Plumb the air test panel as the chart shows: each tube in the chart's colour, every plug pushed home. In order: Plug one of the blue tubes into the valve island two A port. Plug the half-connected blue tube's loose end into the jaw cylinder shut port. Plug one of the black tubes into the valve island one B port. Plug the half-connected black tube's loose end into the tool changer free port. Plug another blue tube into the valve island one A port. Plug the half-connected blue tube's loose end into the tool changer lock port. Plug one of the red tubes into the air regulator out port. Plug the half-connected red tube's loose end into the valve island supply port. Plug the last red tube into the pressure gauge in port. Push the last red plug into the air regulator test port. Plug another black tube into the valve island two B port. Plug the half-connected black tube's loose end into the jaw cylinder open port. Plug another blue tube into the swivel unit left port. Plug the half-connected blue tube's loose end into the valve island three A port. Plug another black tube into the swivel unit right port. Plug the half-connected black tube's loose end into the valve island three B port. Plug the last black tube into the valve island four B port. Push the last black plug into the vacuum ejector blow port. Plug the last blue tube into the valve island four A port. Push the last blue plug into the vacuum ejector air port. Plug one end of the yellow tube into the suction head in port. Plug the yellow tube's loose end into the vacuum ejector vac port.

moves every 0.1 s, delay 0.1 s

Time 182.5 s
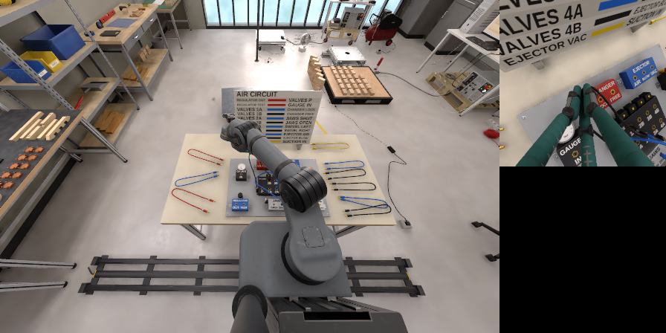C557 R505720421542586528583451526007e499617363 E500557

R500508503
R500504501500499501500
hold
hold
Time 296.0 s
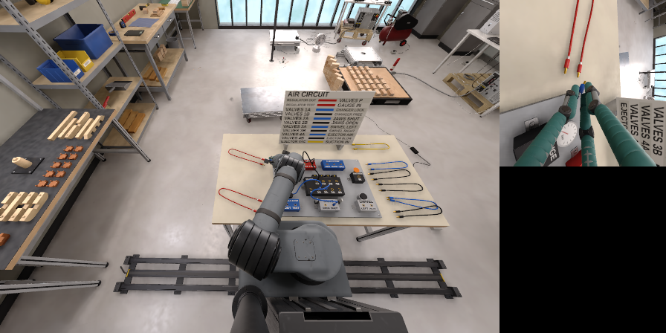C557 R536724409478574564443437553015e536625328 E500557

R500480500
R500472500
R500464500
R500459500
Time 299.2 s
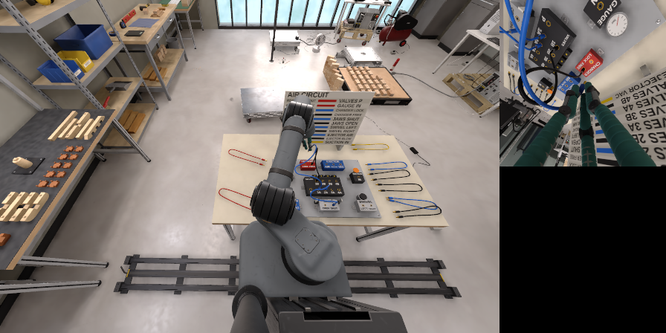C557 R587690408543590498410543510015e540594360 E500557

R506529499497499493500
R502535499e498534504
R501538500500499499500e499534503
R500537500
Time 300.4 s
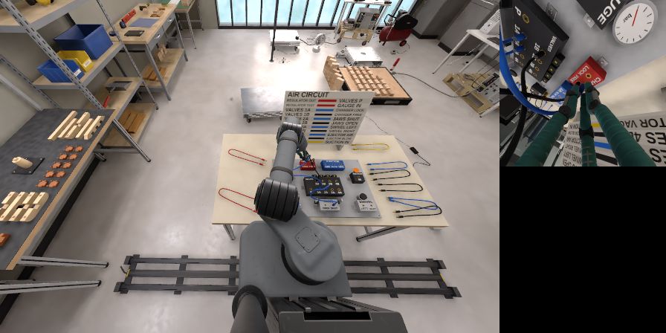C557 R590717408551586496414551507015e539619365 E500557

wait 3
R500502499
R499505499
R499508499500501500500
R499510499
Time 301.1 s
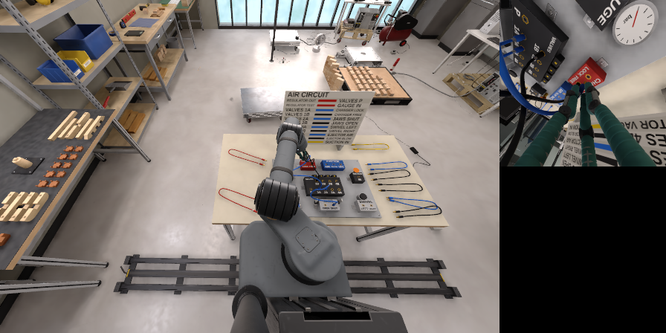C557 R589718408551586496414551507015e539620365 E500557

R501510500500500501500
R502508501
R502506501
R501505501
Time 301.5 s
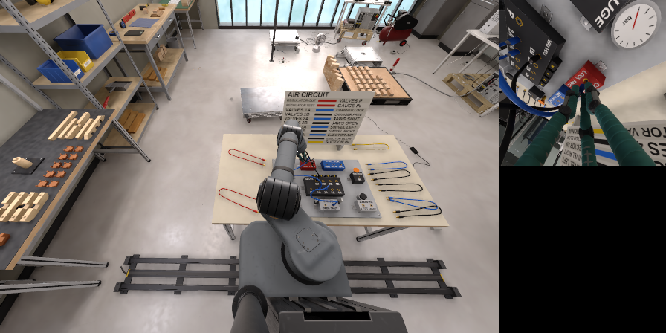C557 R590722407550586495414551508015e540623365 E500557

R500504500
R500503500
hold
hold
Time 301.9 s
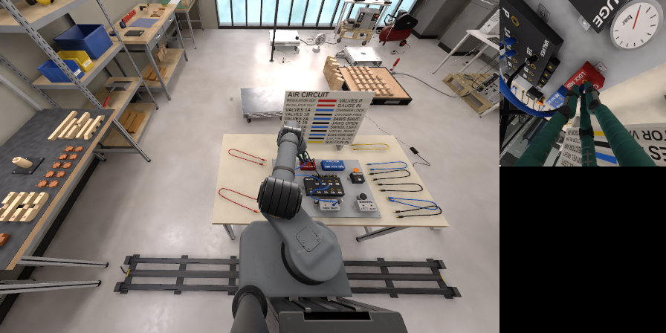C557 R590724408550586496414551508015e541625365 E500557

hold
R500502500
hold
R500503500
R500505499
R500507499
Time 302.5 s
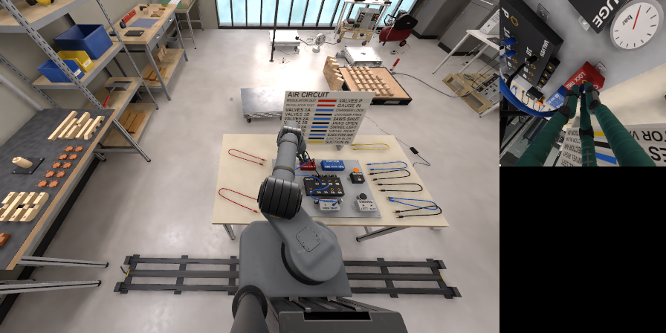C557 R590724408551586496414551508015e541625366 E500557

R500509498
R499509497
R499511496
R499513496
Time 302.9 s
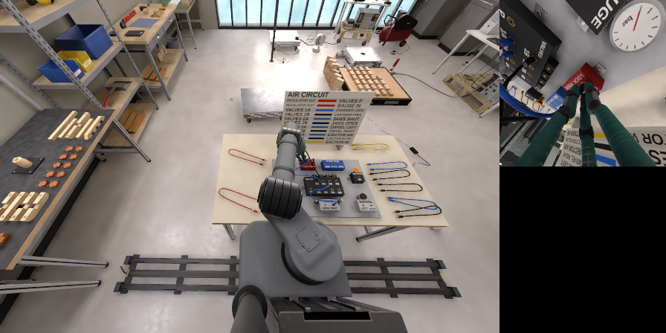C557 R590726408552586497415552508015e540627366 E500557

R500513495
R500510495
hold
hold
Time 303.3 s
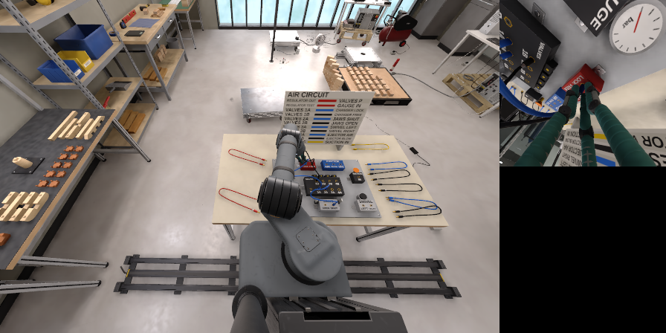C557 R590727408552585497415552508015e540628366 E500557

hold
hold
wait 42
R500505498
R500501500499501502510
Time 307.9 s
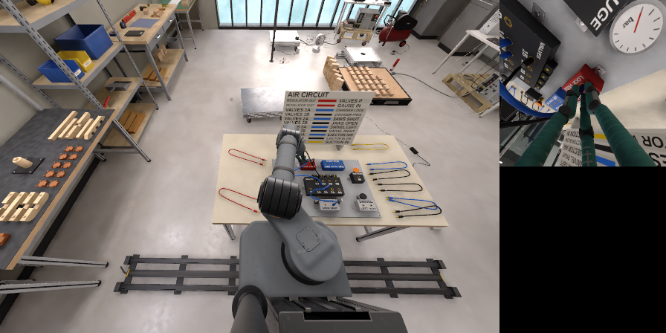C557 R590727408552586497415552508015e540628366 E500557

R500500500499501501509
hold
hold
hold
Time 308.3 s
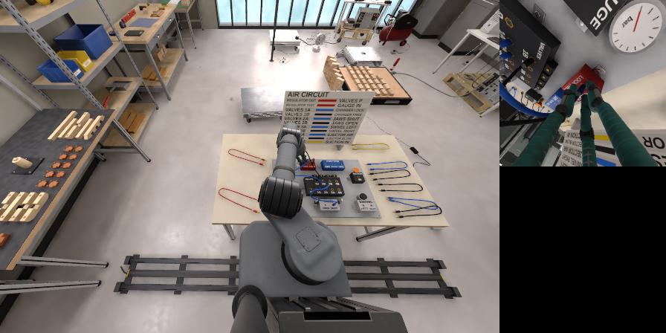C557 R590727407551586496414551508024e540628365 E500557

R499499500
R498497500
R495492500
R493487500
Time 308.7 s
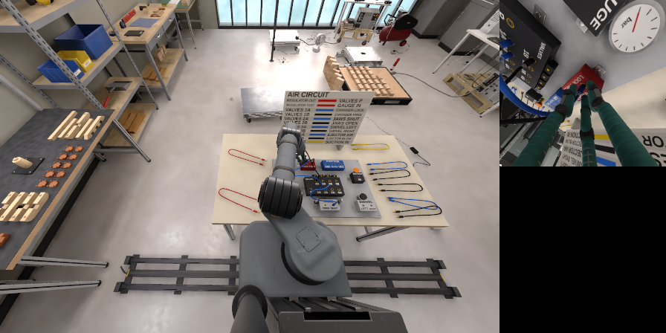C557 R589726407551586496414551508024e540627365 E500557

R491480501
R491474501
R492468501
R495464500
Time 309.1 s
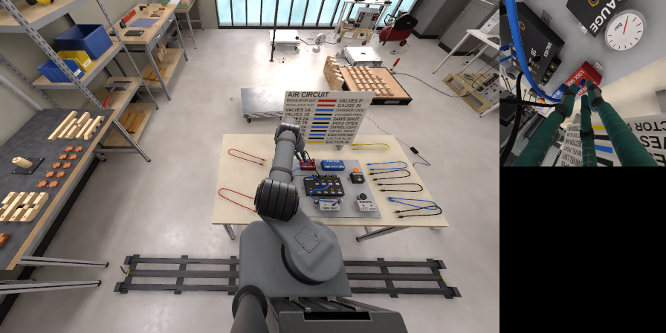C557 R586718408551586496414551508024e537619365 E500557

R497461500
R499460499e496471494
R500458499e497470494
R500458499e498470495
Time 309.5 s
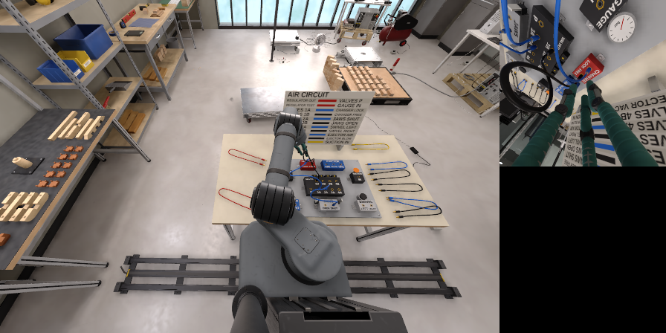C557 R584701408551586496414551508024e535605362 E500557

R500458500e498471495
R500459500e498472494
R501459500499500500500e499474494
R501459500e499476494
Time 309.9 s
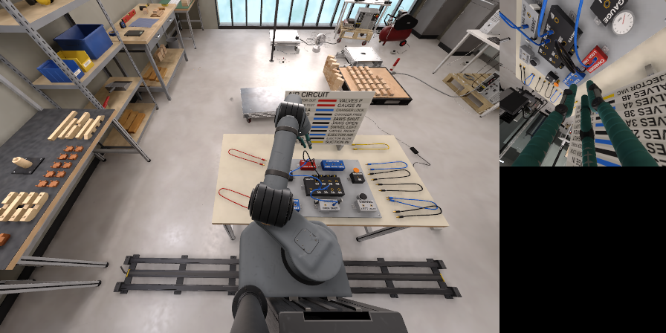C557 R584682408551586496414551508024e534592359 E500557

R501463500
R500471500
R500480500
R500487501
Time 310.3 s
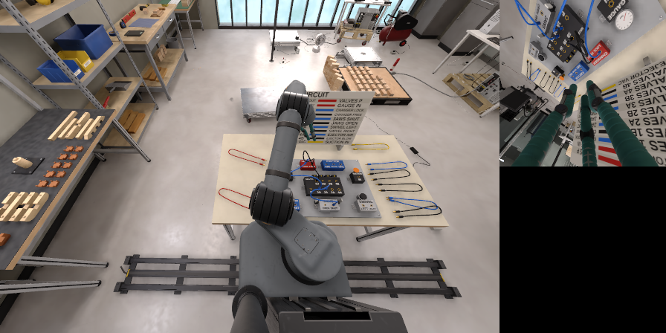C557 R584667408550586496414551508024e533583357 E500557

R500494500
hold
hold
hold
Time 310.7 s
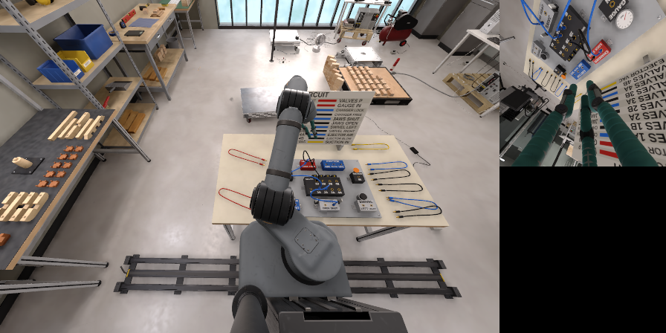C557 R584663408551586496414551508024e533581357 E500557

B500503500
B500511500
B500522500
B500534499
B501545499
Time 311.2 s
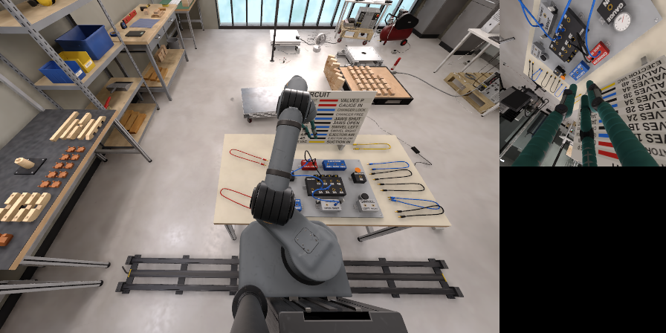C557 R584663408550586496414550508024e532581357 E500557

B501553499
B500559499
B501563499
B501565499
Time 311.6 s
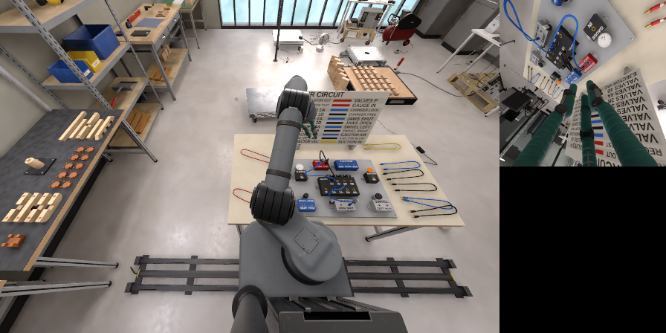C557 R584663408550586496414551508024e529581357 E500557

B500565499
B501562499
B501557499
B500550499
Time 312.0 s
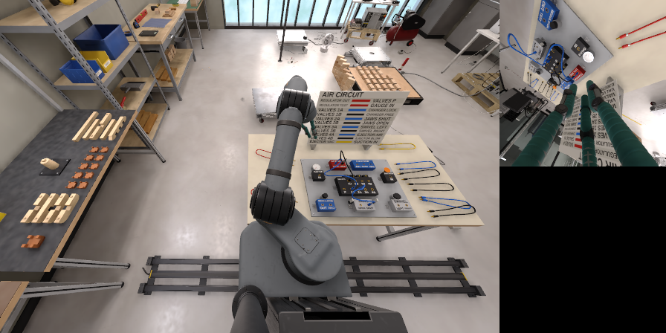C557 R584663408551586496414551508024e534581357 E500557

B500541499
B500532499
B500520499
B500509500
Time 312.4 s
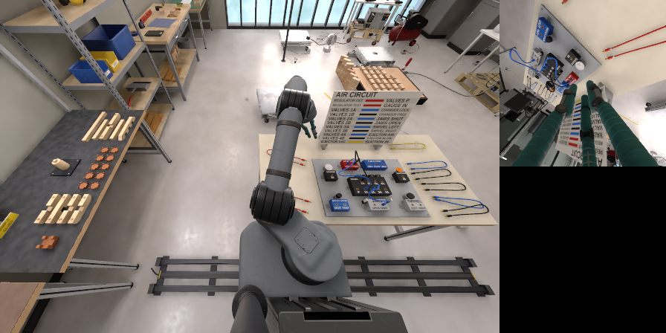C557 R584663408551586496414551508024e534581357 E500557

hold
hold
R501500500
hold
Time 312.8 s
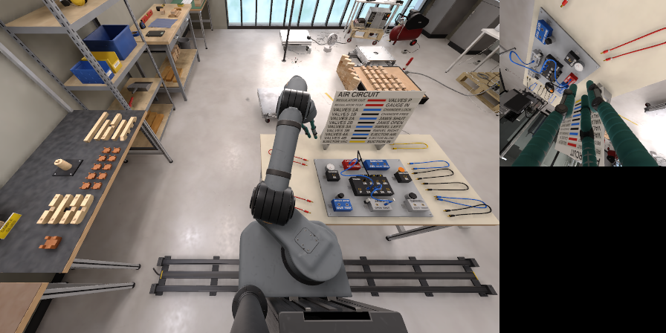C557 R584663408551586496414551508024e533581357 E500557

hold
hold
hold
R500501498498499500500
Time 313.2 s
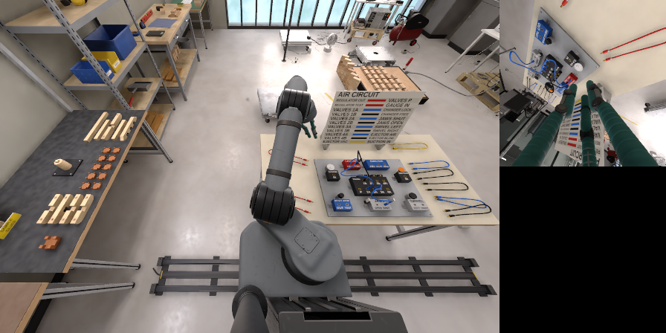C557 R584663408551586496414551508024e533581357 E500557

R499501495497497501500
R499502491494494502500
R500503487491491502500
R499504484488489503500
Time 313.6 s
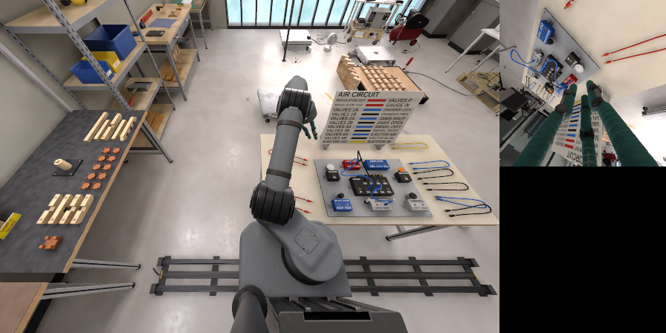C557 R584664405550587493413550498024e534579356 E500557

R499504482487488503500
R498505481487488503500
R498505480486488503500
R499504480486488503500
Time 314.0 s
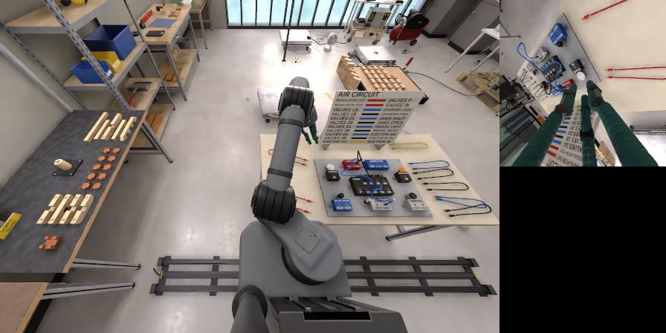C557 R583666398548587487414544476024e534578356 E500557

R499505481486488504500
R499505481486488504500
R499505481486488503500
R498505481486487503500
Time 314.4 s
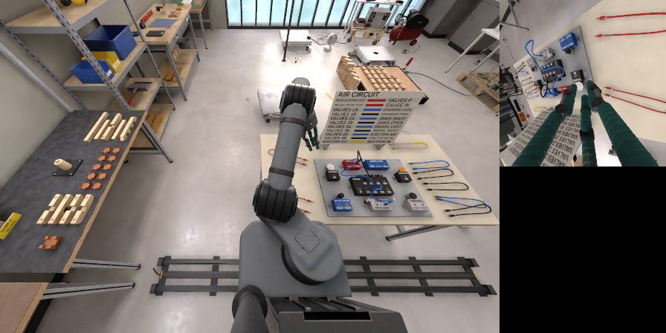C557 R583668389547585477419531449024e535576356 E500557

R498504481486487503500
R499504481486488503500
R499505482486488503500
R499505482487488503500
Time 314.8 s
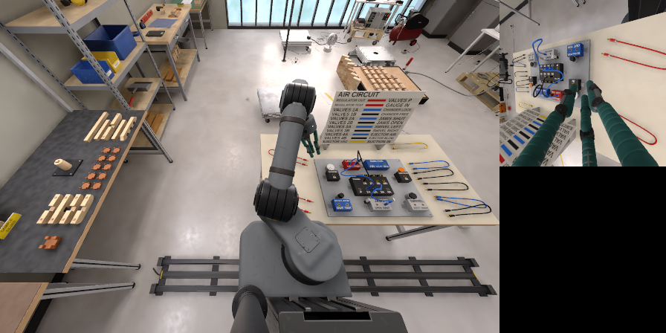C557 R582670380549581468430515430024e535576357 E500557

R498504481486488504500
R498504481486488504500
R499505481486488503500
R499505481487488503500
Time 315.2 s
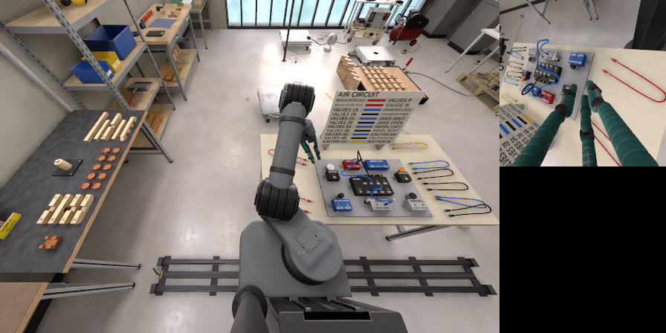C557 R582671373551577462443498418024e534576357 E500557

R498504482487487503500
R498504482486487503500e494504500
R498505482486488503500e494506500
R499505482486488503500
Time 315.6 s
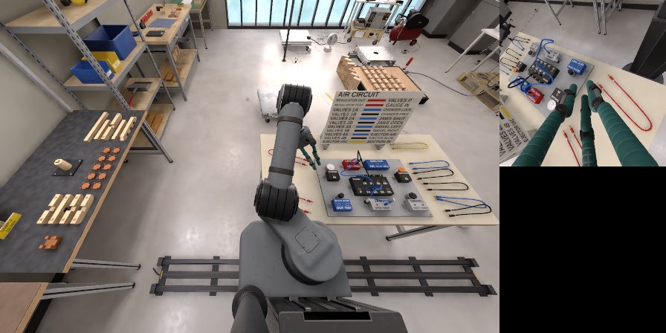C557 R581674364556571457463475411024e532578358 E500557

R499504481486488503500
R499505482486487503500
R498505482487487503500
R498504482487488503500
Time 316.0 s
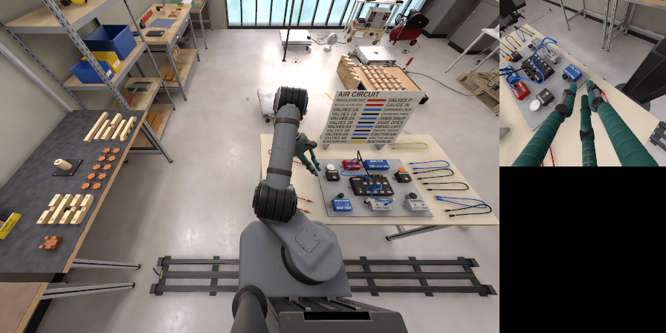C557 R581676357561565454479458412024e530579358 E500557

R499504481486488503500
R499505482486488503500
R498505482486488503500
R498505482486487504500
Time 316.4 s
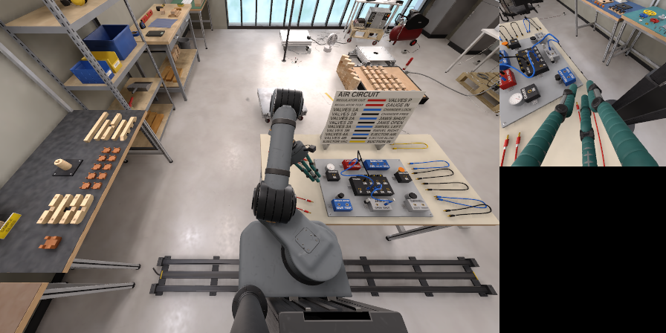C557 R581678349567558454497440420024e528581359 E500557

R498505482487487504500
R498505481487488503500
R498504482487488503500
R498504483486487503500
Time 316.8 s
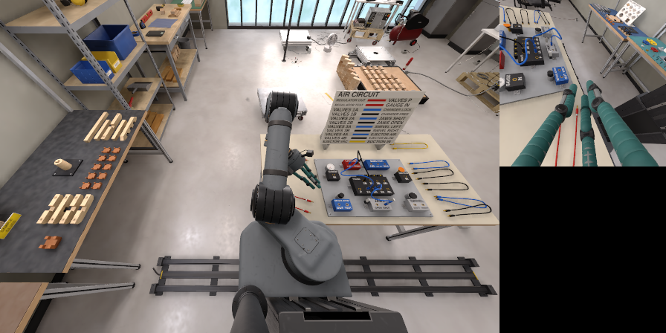C557 R580680341573553456515425435024e525584360 E500557

R498505482486488503500
R499505482487488503500e492511498
R499505481487488503500
R498506481487488503500
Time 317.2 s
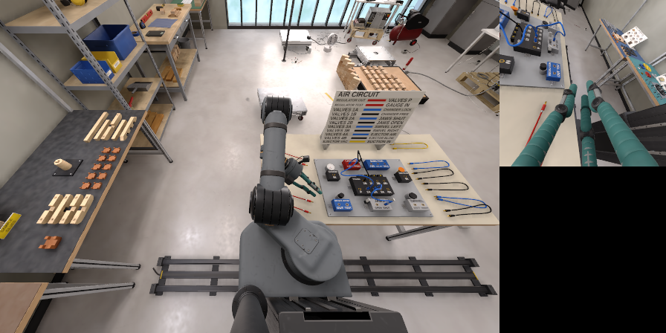C557 R579682333579547460529415456024e521588359 E500557

R498509483487489503500
R499517487489491503500
R499525491493493502500
R499535494496496501500
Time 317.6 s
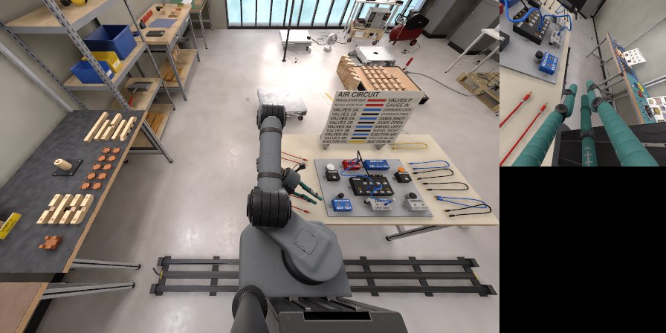C557 R579687326583544465538410478024e518596361 E500557

R499543497498498501500
R500547500
R500548501
R500545500
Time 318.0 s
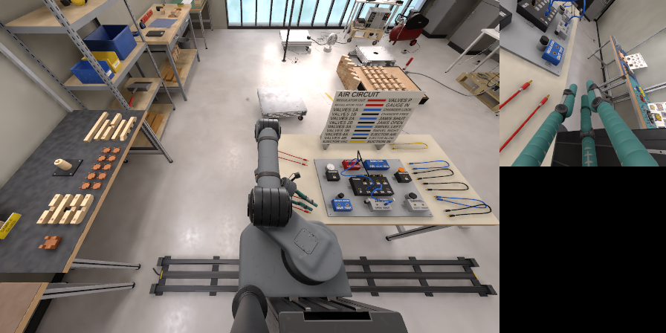C557 R579704324584543467539409484024e517616363 E500557

R499541500e500536491
R499534500
R500527500
R500519501
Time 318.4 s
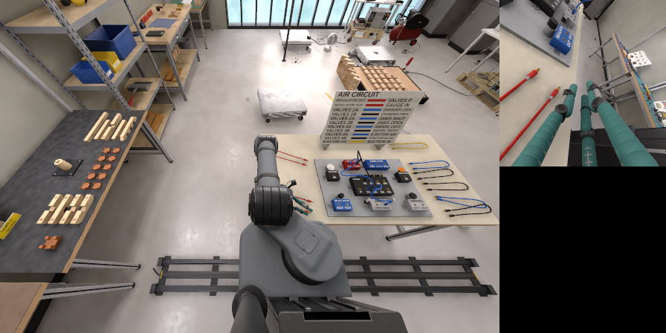C557 R579722324584542466539409484024e517633360 E500557

R500511501
R500505501
hold
hold
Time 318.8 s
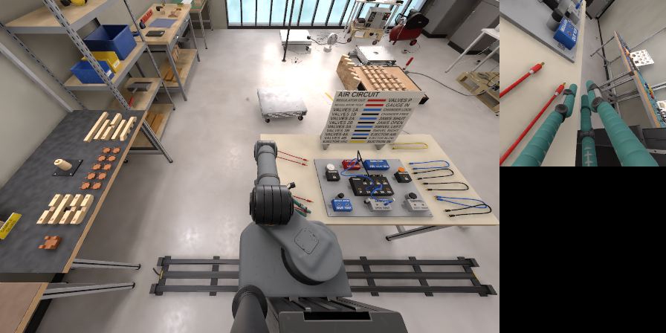C557 R579728324584543467540410484024e517638359 E500557

hold
R500502502500500501500
R501504504501500502500
R504507509501500503500
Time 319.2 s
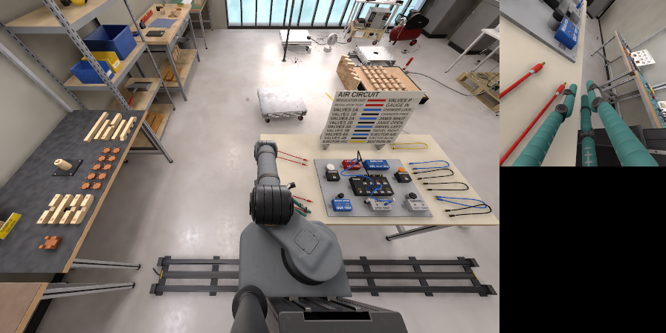C557 R579729325583544467541410483024e518638359 E500557

R505510512502500504500
R505513512502500504500
R504514510501500504500
R502515506
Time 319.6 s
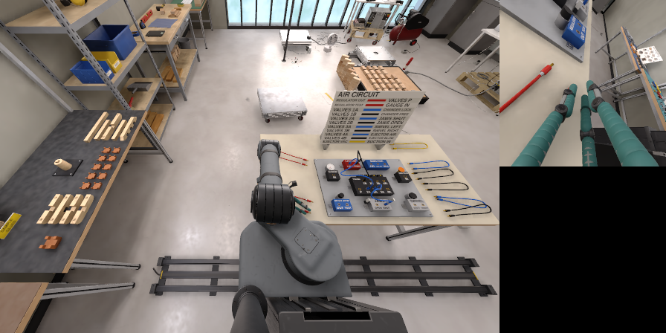C557 R581733330581549468546413481024e522639360 E500557

R501515503501500501500
R501513501
R500510501
R500506500
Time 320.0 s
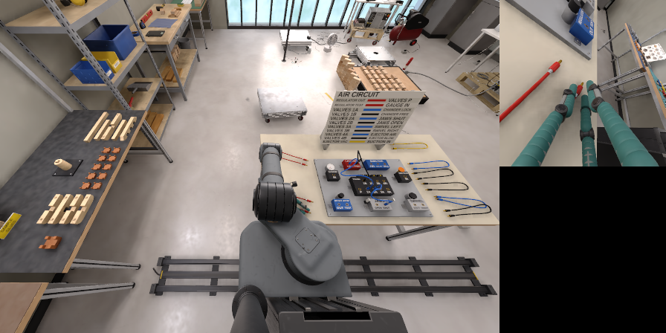C557 R581739331580551468547414481024e523642359 E500557

R500503500
hold
hold
R500503500500499501476
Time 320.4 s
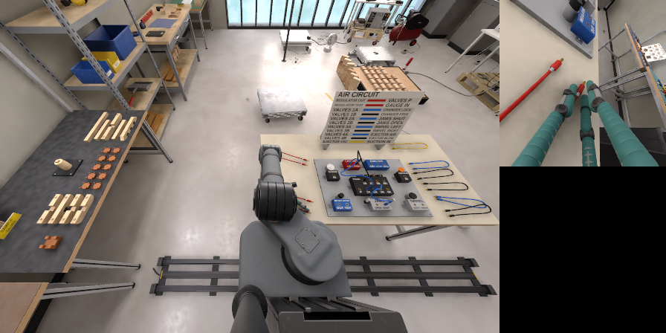C557 R581740331580550468547414481024e522644358 E500557

hold
hold
hold
R501501501
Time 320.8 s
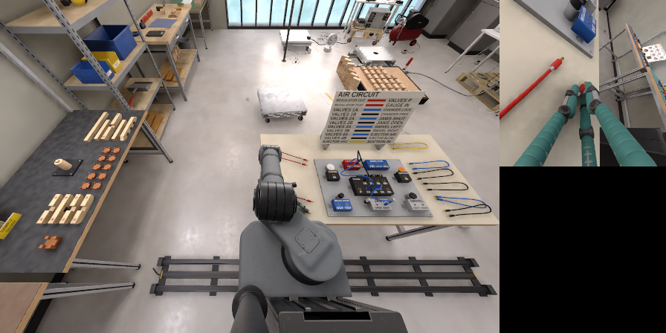C557 R581740331580551468547414481016e522644358 E500557

hold
hold
hold
hold
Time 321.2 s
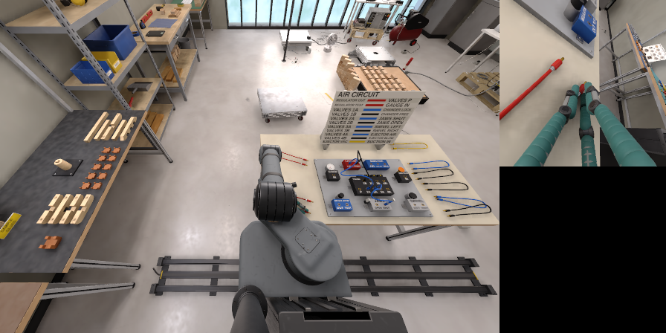C557 R581740331580551469547414481015e523644358 E500557

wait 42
R500497500
R500493500
R500487500
R500481500
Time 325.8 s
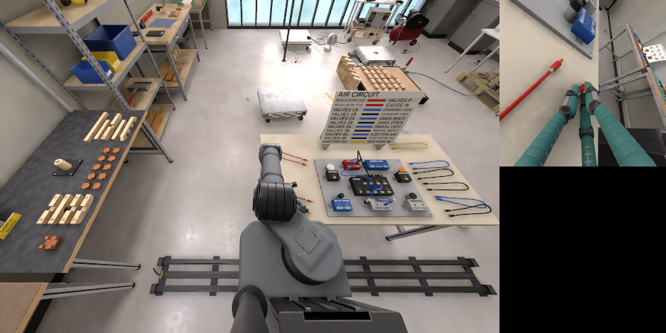C557 R581738331580551469548414481014e523642359 E500557

R500477500
R501477499
R501482500e501483501
R500488500
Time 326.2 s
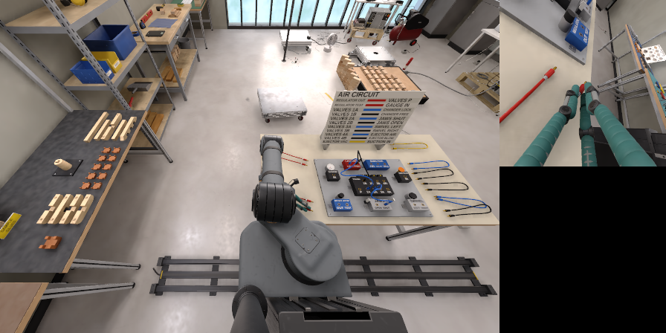C557 R581728331580552469548414481014e523632362 E500557

R500494499
hold
hold
hold
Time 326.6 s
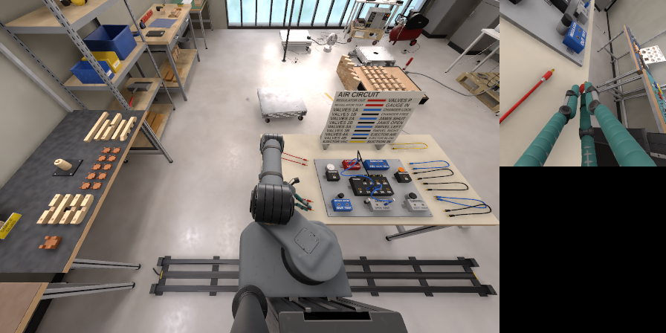C557 R581727331580551469547414481014e523631362 E500557

hold
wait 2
R500495500
R500488500
R500479500
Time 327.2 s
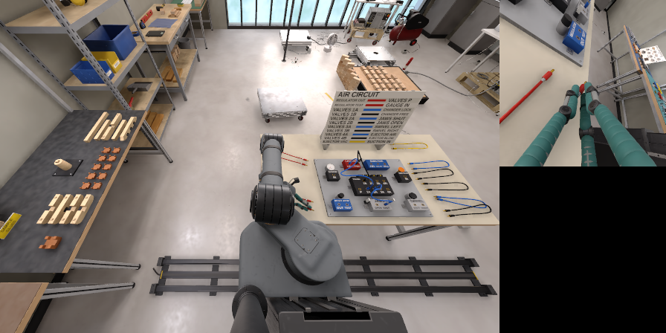C557 R581726331580551469547414481014e523630362 E500557

R500470500
R500462500
R500457500
R500456500
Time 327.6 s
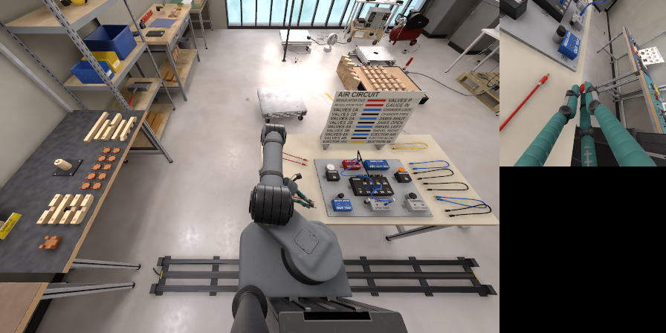C557 R581714331580552469548415481014e524617363 E500557

R501456500500501499500
R503460500501502500500e504456491
R504466499503503502500
R507475499506505504500
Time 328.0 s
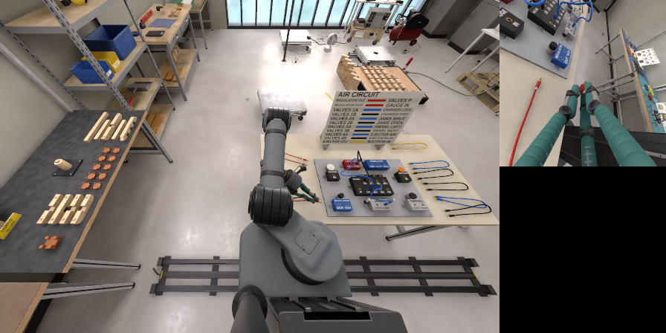C557 R582694331579553469549416478015e526593360 E500557

R510483500508506506500
R512491501510507508500
R513495500512508510500
R514497500514509510500
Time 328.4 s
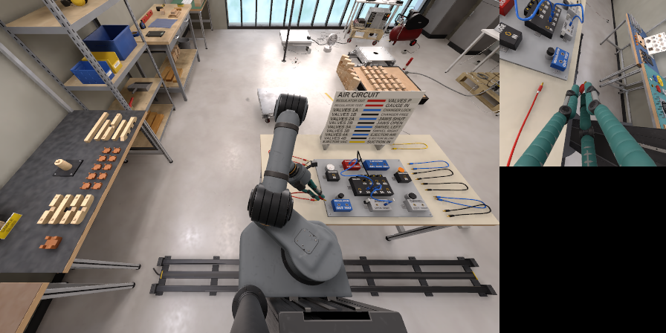C557 R585688331571563470554423465015e533582355 E500557

R514497500514508510500
R513497500513508511500
R513497500513508511500
R514497500513509510500
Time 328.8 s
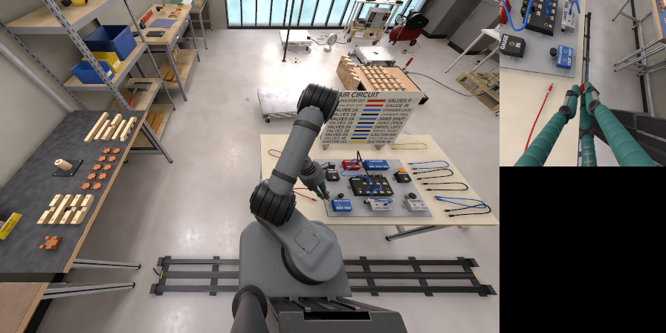C557 R591686331556579476559441444014e547569345 E500557

R513497499513509510500
R513498499514508511500
R514498500514508511500
R517499501514508510500
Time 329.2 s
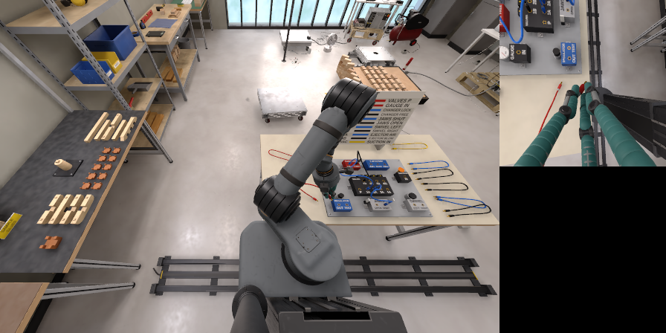C557 R597685331538592489558467425014e561559329 E500557

R519501501513508510500
R520502501513508511500
R522503501514508511500
R524503502514509510500
